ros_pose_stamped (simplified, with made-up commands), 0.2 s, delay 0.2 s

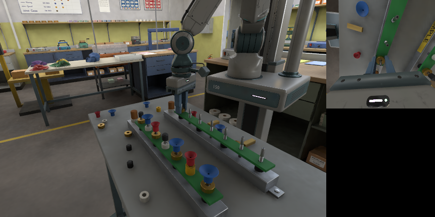R 465 -8 68, 0 0 -100, 98 18 0, 24. Base. Camera 887 412 326, -58 -72 -40, -77 64 -4
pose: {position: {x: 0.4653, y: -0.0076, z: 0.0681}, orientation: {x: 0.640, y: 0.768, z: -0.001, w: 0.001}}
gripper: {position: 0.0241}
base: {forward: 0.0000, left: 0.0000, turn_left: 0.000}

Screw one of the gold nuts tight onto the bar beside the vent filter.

pose: {position: {x: 0.4654, y: -0.0074, z: 0.0680}, orientation: {x: 0.651, y: 0.759, z: -0.002, w: 0.001}}
gripper: {position: 0.0144}
